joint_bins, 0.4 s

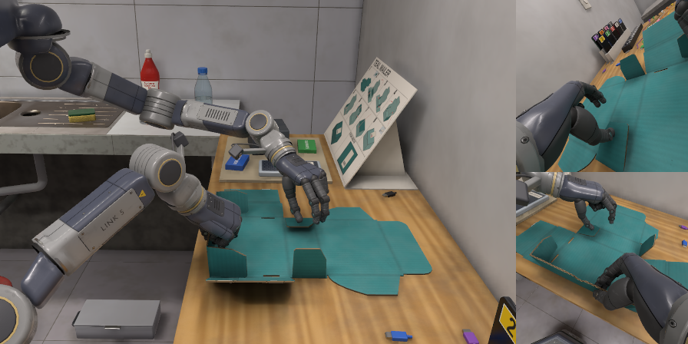R joints 42 44 -73 106 43 -76 51, 471 -39 847, -17 43 -89, 98 10 -14, 0, tips 16 34 124, 21 46 124, 6 47 123, -10 43 56, -22 41 51. L joints 30 62 -74 59 102 -38 -51, 661 49 844, 25 -34 -91, -53 74 -42, 51, tips 15 -14 124, 23 -80 126, 7 -80 125, -10 -41 66, -21 -39 59. Torso joints 508. Base. Camera 550 -839 1335, 0 92 -40, 100 0 1

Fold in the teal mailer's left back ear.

128 128 128 128 128 128 128 0 128 128 128 128 128 128 128 128 128 128 128 128 128 128 128 157 125 138 151 129 120 132 136 129 128 127 128 128 128 128 128 128 128 128 128 128 128 128 128 128 128 128
